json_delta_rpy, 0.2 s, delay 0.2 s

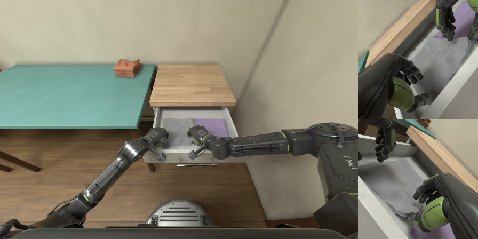R 457 -68 733, 29 14 -95, 86 41 32, 29, tips 15 25 124, 21 69 125, 4 69 125, -13 69 122, -28 72 109. L 449 83 731, 29 -13 -95, -86 40 -32, 29, tips 15 -25 124, 21 -69 125, 4 -68 125, -12 -69 122, -27 -71 109. Base. Head 0 48. Camera 100 0 1284, 67 0 -74, 0 -100 0

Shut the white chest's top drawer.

{"right": {"position": {"x": -0.4, "y": -0.1, "z": 0.5}, "rotation": {"roll": 0.0, "pitch": 0.3, "yaw": 0.0}}, "left": {"position": {"x": -0.5, "y": 0.2, "z": 0.2}, "rotation": {"roll": 0.2, "pitch": 0.4, "yaw": 0.0}}}
